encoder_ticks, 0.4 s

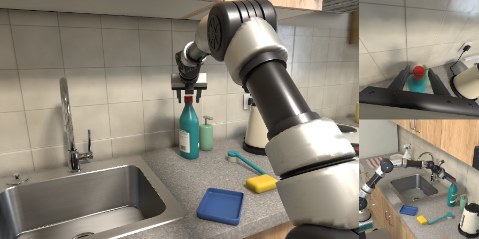R joints 4 36 -9 66 -18 26 29, 804 -194 251, 74 -35 -58, -43 -90 0, 62. Torso joints 157. Camera -97 255 392, 89 -40 -22, -41 -91 -2
2095,2461,1942,2800,1840,2344,2381,62,157

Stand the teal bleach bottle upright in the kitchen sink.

2095,2463,1941,2799,1840,2341,2381,22,157
